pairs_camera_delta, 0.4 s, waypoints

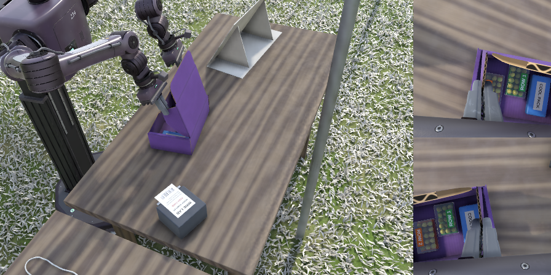R -142 -94 1409, 43 70 57, -37 71 -60, 2. L -81 -250 1550, 44 68 59, -18 71 -68, 2. Base. Camera 1156, -6 -68 -73

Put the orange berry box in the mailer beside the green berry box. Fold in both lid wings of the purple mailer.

R: position x=-29 y=+16 z=+26 rotation rx=-4.9 ry=+10.6 rz=-11.0 grip=-2 | L: position x=-28 y=+12 z=+30 rotation rx=-4.0 ry=+12.6 rz=-9.9 grip=-2 | base forward=+0 left=+0 turn_left=+0.0
